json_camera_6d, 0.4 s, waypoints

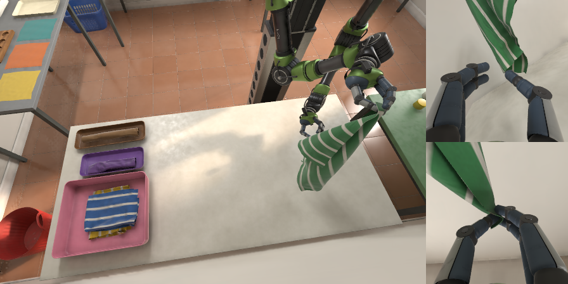R 440 -91 531, -2 84 -55, 95 -16 -28, 0, tips 0 -3 146, 12 4 147, -12 6 147. L 502 -39 1004, -8 74 -67, -76 39 53, 27, tips 0 23 146, 12 -21 146, -12 -21 146. Base. Camera 1057, -1 -44 -90
{"right": {"position": [0.440, -0.091, 0.531], "rotation": [0.323, 0.522, 0.790, 0.946, -0.161, -0.281], "gripper": 0.000, "thumb": [0.000, -0.003, 0.146], "index": [0.012, 0.004, 0.147], "middle": [-0.012, 0.006, 0.147]}, "left": {"position": [0.502, -0.039, 1.004], "rotation": [-0.647, -0.549, -0.530, -0.758, 0.386, 0.526], "gripper": 0.027, "thumb": [0.000, 0.023, 0.146], "index": [0.012, -0.021, 0.146], "middle": [-0.012, -0.021, 0.146]}, "base": [0.000, 0.000, 0.000]}

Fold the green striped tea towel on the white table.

{"right": {"position": [0.442, -0.095, 0.526], "rotation": [0.325, 0.530, 0.783, 0.945, -0.165, -0.281], "gripper": 0.000, "thumb": [0.000, 0.016, 0.135], "index": [0.012, -0.011, 0.139], "middle": [-0.012, -0.010, 0.140]}, "left": {"position": [0.494, -0.035, 1.006], "rotation": [-0.727, -0.462, -0.508, -0.681, 0.389, 0.621], "gripper": 0.025, "thumb": [0.000, 0.022, 0.145], "index": [0.012, -0.021, 0.146], "middle": [-0.012, -0.021, 0.146]}, "base": [0.000, 0.000, 0.000]}
